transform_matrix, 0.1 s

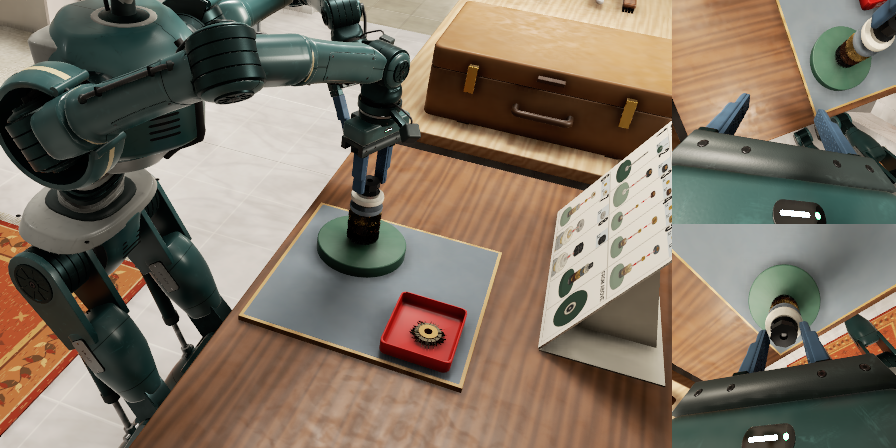R 451 50 1017, 0 1 -100, -43 -90 -1, 43. L 384 249 1021, 43 -25 -87, -52 -85 -1, 91. Base. Camera 689 -942 1636, -23 79 -57, 94 34 8
right matrix: 0.902 -0.432 0.000 0.451 -0.432 -0.902 0.011 0.050 -0.004 -0.010 -1.000 1.017; gripper: 0.043
left matrix: 0.737 -0.524 0.427 0.384 -0.461 -0.852 -0.250 0.249 0.495 -0.013 -0.869 1.021; gripper: 0.091
base: 0.000 0.000 0.000

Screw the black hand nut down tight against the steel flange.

right matrix: 1.000 0.024 -0.006 0.452 0.024 -1.000 0.009 0.050 -0.006 -0.009 -1.000 1.016
left matrix: 0.737 -0.524 0.428 0.383 -0.461 -0.852 -0.250 0.249 0.495 -0.013 -0.869 1.021
